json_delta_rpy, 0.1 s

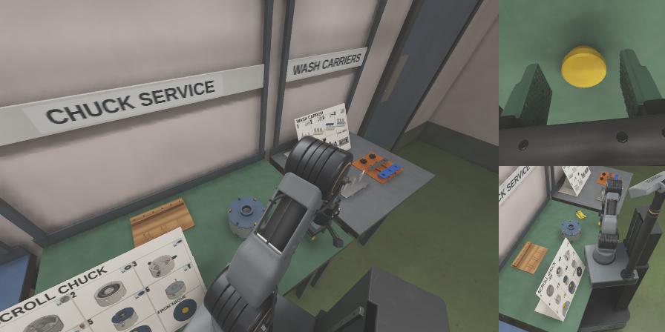R -29 -393 56, 0 1 -100, 46 89 0, 66. Base. Head -59 41. Camera -17 94 765, 39 -65 -65, -86 -51 0

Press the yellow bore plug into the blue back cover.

{"arm": {"position": {"x": 3.4, "y": -2.8, "z": -7.4}}}
